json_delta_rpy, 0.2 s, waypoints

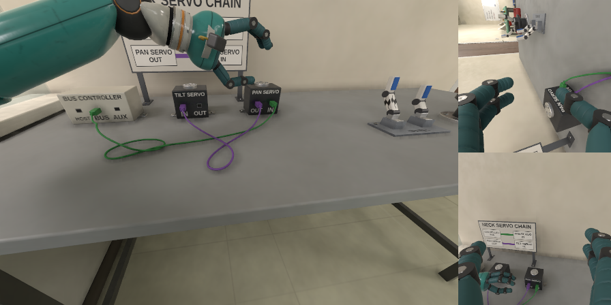R 518 -131 472, 83 56 -7, 56 -83 2, 126, tips 0 -75 146, 12 74 147, -12 74 147. L 596 61 161, 56 -77 -31, -10 31 -95, 55, tips 0 37 145, 12 -36 147, -12 -35 147. Base. Head 14 33. Camera 194 21 187, 81 20 -55, 24 -97 0

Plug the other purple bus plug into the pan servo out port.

{"done": true}
